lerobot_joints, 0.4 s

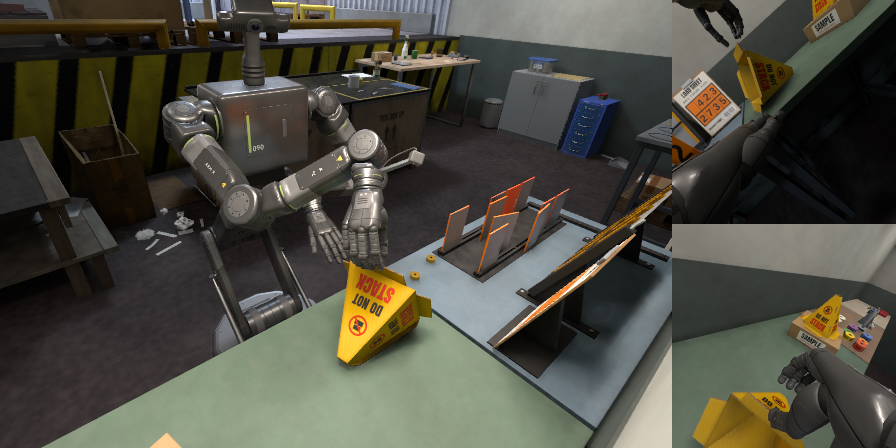R joints 67 -3 -42 74 -4 -113 93, 621 -60 1049, 31 11 -94, 49 -87 6, 35, tips 15 21 124, 21 72 126, 4 72 125, -12 72 121, -28 74 109. L joints 25 32 -83 133 -24 -88 73, 291 37 809, 26 -5 -97, -95 19 -26, 29, tips 55 -104 74, 27 -144 97, 4 -153 102, -18 -145 97, -40 -123 85. Torso joints 310. Base. Camera 1018 -504 1487, -66 54 -53, 62 79 3
{"right_j1.pos": 67.2, "right_j2.pos": -2.7, "right_j3.pos": -41.8, "right_j4.pos": 73.8, "right_j5.pos": -4.0, "right_j6.pos": -113.0, "right_j7.pos": 93.1, "right_grip.pos": 37, "right_thumb_x.pos": 14.9, "right_thumb_y.pos": 21.5, "right_thumb_z.pos": 124.4, "right_index_x.pos": 21.5, "right_index_y.pos": 72.1, "right_index_z.pos": 125.8, "right_middle_x.pos": 3.7, "right_middle_y.pos": 71.7, "right_middle_z.pos": 125.3, "right_ring_x.pos": -12.4, "right_ring_y.pos": 72.4, "right_ring_z.pos": 121.5, "right_little_x.pos": -28.0, "right_little_y.pos": 73.9, "right_little_z.pos": 108.9, "left_j1.pos": 24.6, "left_j2.pos": 31.9, "left_j3.pos": -83.2, "left_j4.pos": 132.6, "left_j5.pos": -23.6, "left_j6.pos": -88.3, "left_j7.pos": 73.1, "left_grip.pos": 31, "left_thumb_x.pos": 55.5, "left_thumb_y.pos": -103.9, "left_thumb_z.pos": 74.4, "left_index_x.pos": 26.5, "left_index_y.pos": -143.5, "left_index_z.pos": 97.0, "left_middle_x.pos": 4.1, "left_middle_y.pos": -153.1, "left_middle_z.pos": 101.7, "left_ring_x.pos": -18.0, "left_ring_y.pos": -144.9, "left_ring_z.pos": 97.0, "left_little_x.pos": -39.9, "left_little_y.pos": -123.1, "left_little_z.pos": 85.3, "t1.pos": 309.7, "forward.pos": 0.0, "left.pos": 0.0, "turn_left.pos": 0.0}

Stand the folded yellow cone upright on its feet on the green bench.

{"right_j1.pos": 76.6, "right_j2.pos": 0.7, "right_j3.pos": -54.5, "right_j4.pos": 66.6, "right_j5.pos": 18.4, "right_j6.pos": -114.8, "right_j7.pos": 108.9, "right_grip.pos": 37, "right_thumb_x.pos": 15.1, "right_thumb_y.pos": 21.5, "right_thumb_z.pos": 124.4, "right_index_x.pos": 21.4, "right_index_y.pos": 72.2, "right_index_z.pos": 125.8, "right_middle_x.pos": 3.2, "right_middle_y.pos": 72.1, "right_middle_z.pos": 125.2, "right_ring_x.pos": -12.4, "right_ring_y.pos": 72.4, "right_ring_z.pos": 121.5, "right_little_x.pos": -27.9, "right_little_y.pos": 74.0, "right_little_z.pos": 108.8, "left_j1.pos": 24.7, "left_j2.pos": 31.9, "left_j3.pos": -83.1, "left_j4.pos": 132.7, "left_j5.pos": -23.6, "left_j6.pos": -88.3, "left_j7.pos": 73.1, "left_grip.pos": 31, "left_thumb_x.pos": 55.4, "left_thumb_y.pos": -104.0, "left_thumb_z.pos": 74.6, "left_index_x.pos": 26.2, "left_index_y.pos": -143.6, "left_index_z.pos": 96.9, "left_middle_x.pos": 4.1, "left_middle_y.pos": -153.4, "left_middle_z.pos": 102.4, "left_ring_x.pos": -17.8, "left_ring_y.pos": -145.0, "left_ring_z.pos": 97.4, "left_little_x.pos": -39.9, "left_little_y.pos": -122.6, "left_little_z.pos": 85.6, "t1.pos": 309.6, "forward.pos": 0.0, "left.pos": 0.0, "turn_left.pos": 0.0}
